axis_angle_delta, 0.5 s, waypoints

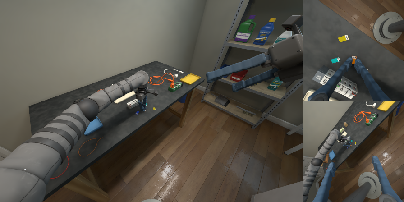R 420 -213 1255, 47 49 -73, 27 -87 -41, 124. L 663 100 877, -1 0 -100, -94 34 1, 8. Camera 104 5 1435, 76 5 -65, 6 -100 0

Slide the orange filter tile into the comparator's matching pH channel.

right position: 0.0 0.0 0.0
left position: -0.6 -0.8 -1.0; rotation: -0.03 -0.04 -1.00 4.2; gripper: 0.9
